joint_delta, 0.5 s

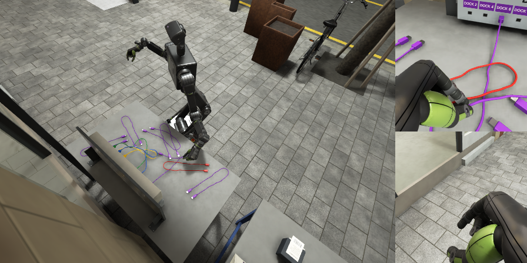R joints -13 38 43 122 53 -78 48, 399 -451 184, 41 45 -80, 74 -67 0, 18, tips 15 24 124, 15 70 125, 6 44 74, -10 40 66, -21 39 60. L joints -8 20 86 93 50 -81 0, 195 662 49, 54 -25 -80, -42 -91 0, 0, tips 17 -38 125, 16 -53 126, 6 -45 63, -10 -43 56, -22 -42 51. Torso joints 458. Base. Camera 404 1249 1310, -25 -51 -82, -94 34 8

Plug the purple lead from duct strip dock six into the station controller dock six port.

R500500500500500501500501t500500500i500500500m500500500l500500500 L696506619500331365356500t499486495i502515495m500500500r500500500l501500500
